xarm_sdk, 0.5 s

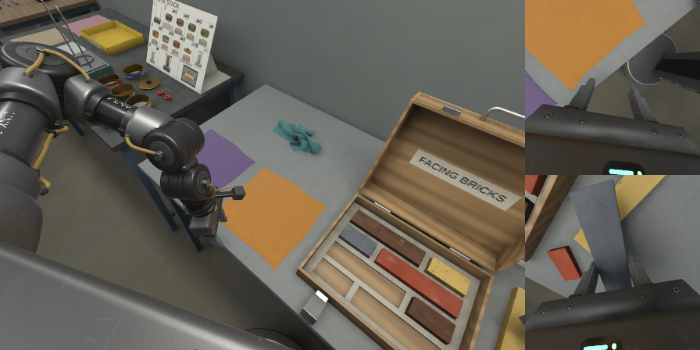R 306 -565 102, 0 0 -100, 54 -84 1, 50. L 362 210 119, 3 -19 -98, -97 -25 2, 60. Base. Head 17 52. Camera 123 22 707, 59 18 -78, 30 -96 0
right.set_servo_cartesian([305.9, -565.4, 101.8, 179.7, -0.1, 32.6])
right.set_gripper_position(384)
left.set_servo_cartesian([361.6, 209.6, 118.9, 179.1, -10.8, -75.5])
left.set_gripper_position(465)
base.move(0.0, 0.0, 0.0)
head.move(17.2, 51.5)

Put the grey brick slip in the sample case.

right.set_servo_cartesian([311.7, -454.3, 103.3, 179.9, -0.3, 51.3])
right.set_gripper_position(308)
left.set_servo_cartesian([361.5, 210.0, 118.9, 179.1, -10.9, -75.5])
head.move(17.1, 51.5)
